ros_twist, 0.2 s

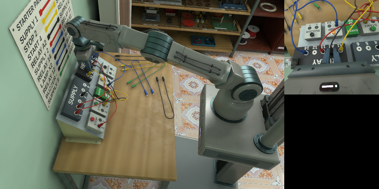R 730 -60 952, -8 -2 -100, -14 99 -1, 10. Base. Camera 366 653 1692, 9 -63 -77, -98 -20 6

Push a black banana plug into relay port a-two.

twist: {linear: {x: -0.024, y: -0.004, z: 0.034}, angular: {x: -0.01, y: 0.07, z: -0.05}}
gripper: {position: 0.021}
cmd_vel: {linear: {x: 0.002, y: 0.000}, angular: {z: 0.00}}
